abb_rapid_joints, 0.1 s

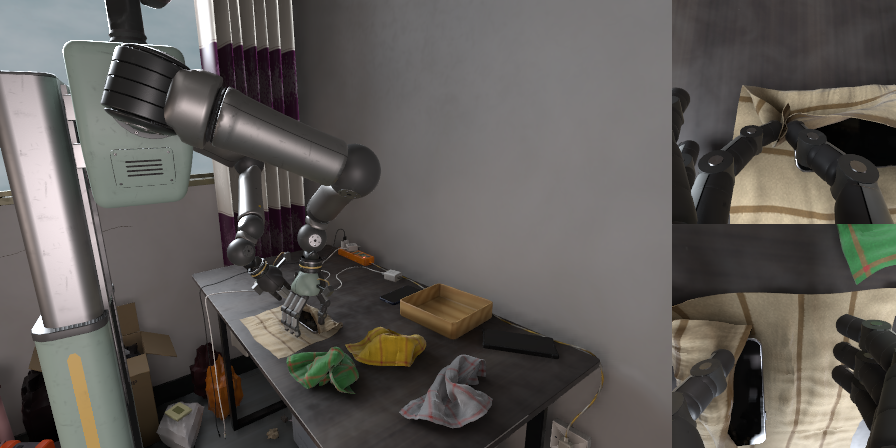R joints 68 12 -109 90 -70 -14 -27, 375 -30 769, -13 -3 -99, -95 -26 14, 79, tips 0 -50 145, 23 48 147, 0 47 147, -23 47 147. L joints 66 27 -133 114 -25 -77 -115, 394 131 765, 61 4 -79, 6 -100 0, 0, tips 0 9 147, 23 -78 145, 0 -7 148, -23 -78 145. Torso joints 812. Base. Camera 56 -873 1255, 43 87 -23, 89 -45 -4
T_ROB_R: MoveAbsJ [68.3,11.7,-109.0,90.1,-69.9,-14.3,-26.9], vmax, fine, tool0;
T_ROB_R: g_MoveTo 79.1;
T_ROB_R: Set_thumb [0.0,-49.6,145.2];
T_ROB_R: Set_index [23.0,47.9,146.5];
T_ROB_R: Set_middle [0.0,47.1,146.9];
T_ROB_R: Set_ring [-23.0,47.2,147.1];
T_ROB_L: MoveAbsJ [65.9,27.0,-132.7,114.4,-25.4,-77.1,-115.4], vmax, fine, tool0;
T_ROB_L: g_MoveTo 0.0;
T_ROB_L: Set_thumb [0.0,9.3,146.6];
T_ROB_L: Set_index [23.0,-78.0,145.1];
T_ROB_L: Set_middle [0.0,-7.5,148.2];
T_ROB_L: Set_ring [-23.0,-78.0,145.1];
Set_torso [812.3];
Set_base [0.0,0.0,0.0];

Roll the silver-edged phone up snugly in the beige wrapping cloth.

T_ROB_R: g_MoveTo 79.8;
T_ROB_R: Set_thumb [0.0,-50.0,145.2];
T_ROB_R: Set_index [23.0,48.3,146.5];
T_ROB_R: Set_middle [0.0,47.5,146.9];
T_ROB_R: Set_ring [-23.0,47.6,147.1];
T_ROB_L: MoveAbsJ [66.6,26.4,-134.6,114.7,-24.4,-77.3,-114.6], vmax, fine, tool0;
T_ROB_L: Set_thumb [0.0,1.3,141.6];
T_ROB_L: Set_index [23.0,-84.0,142.1];
T_ROB_L: Set_middle [0.0,5.5,140.2];
T_ROB_L: Set_ring [-23.0,-84.0,142.1];
Set_base [0.0,0.1,0.0];
